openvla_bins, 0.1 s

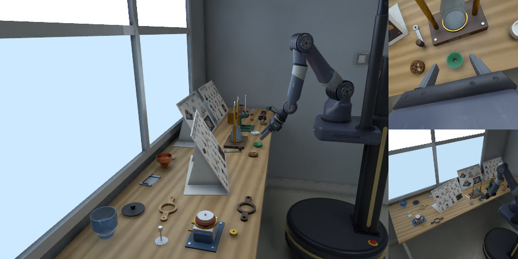R 396 33 1672, -58 69 43, 29 -31 90, 78. Base. Camera 1420, -4 -95 -31

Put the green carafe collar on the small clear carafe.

126 133 130 127 127 126 181 128 128 128
